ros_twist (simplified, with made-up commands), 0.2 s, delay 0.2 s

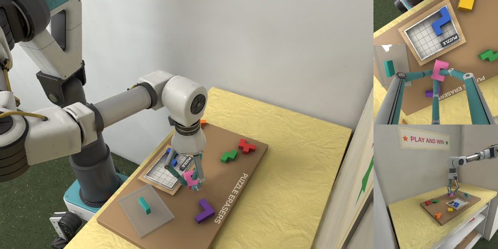R 527 -151 72, 0 0 -100, 91 42 0, 19, tips 0 -15 200, 14 8 200, -14 8 200. Camera 785 -675 800, -33 67 -66, 91 41 -4

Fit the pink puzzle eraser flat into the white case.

twist: {linear: {x: -0.190, y: 0.010, z: -0.017}, angular: {x: -0.01, y: 0.01, z: -1.16}}
gripper: {position: 0.004}
thumb: {thumb_x: 0.000, thumb_y: 0.000, thumb_z: 0.000}
index: {index_x: 0.000, index_y: 0.000, index_z: 0.000}
middle: {middle_x: 0.000, middle_y: 0.000, middle_z: 0.000}
